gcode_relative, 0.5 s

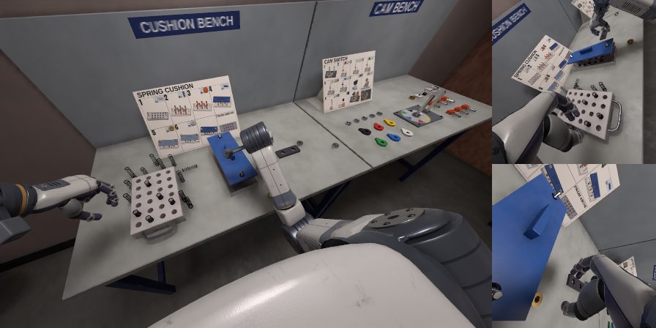R 504 -293 110, -11 -41 -91, 96 -26 0, 54, tips 15 14 125, 24 83 126, 6 83 126, -10 40 66, -22 39 59. L 440 222 194, 0 0 -100, -70 72 0, 25, tips 15 -27 124, 24 -67 125, 6 -67 126, -10 -40 66, -21 -39 59. Base. Camera 120 -31 586, 59 -27 -76, -41 -91 0

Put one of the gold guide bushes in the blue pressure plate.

T1 G91 G1 X-20.1 Y4.2 Z-48.5 A17.1 B-4.3 C-0.7 S30.4
T1 M100 (thumb) 1.0 11.8 -2.0
T1 M100 (index) 0.0 -10.5 -1.1
T1 M100 (middle) 0.0 -9.7 -2.0
T1 M100 (ring) 0.1 1.0 -2.1
T1 M100 (little) 0.8 0.0 -1.1
T2 G91 G1 X-1.6 Y2.6 Z0.0 A0.0 B0.0 C0.0 S25.6
